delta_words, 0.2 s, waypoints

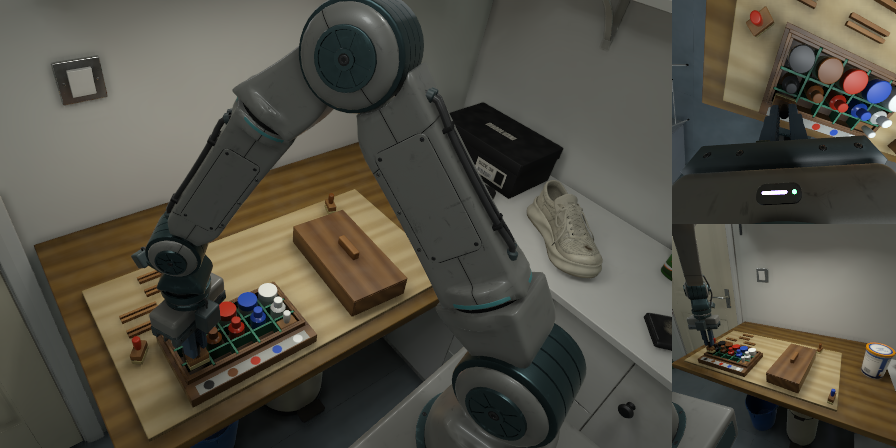R -165 691 485, 0 100 0, 47 0 88, 12. Base. Camera 787, 6 65 76, 100 -9 0

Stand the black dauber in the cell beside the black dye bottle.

R down 3 tipaway 0 close 4 B500500500
